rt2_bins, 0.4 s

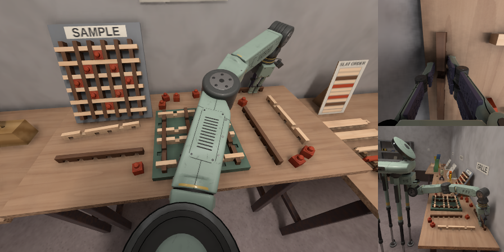R 822 -401 24, 17 0 -99, -99 0 -17, 23. Base. Head -7 47. Camera 235 -10 416, 68 -8 -73, -12 -99 0

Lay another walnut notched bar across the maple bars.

0 128 127 128 128 128 126 241 128 128 128 128 128
